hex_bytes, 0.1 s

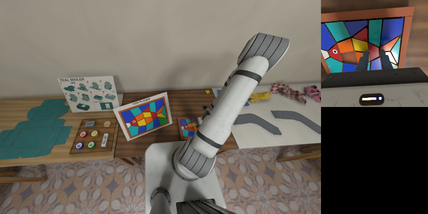R 311 777 347, -5 100 3, 99 4 10, 29. Base. Camera 820, 0 83 56, 100 0 0

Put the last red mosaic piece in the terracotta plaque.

8037FC7B38008008008F7800800800
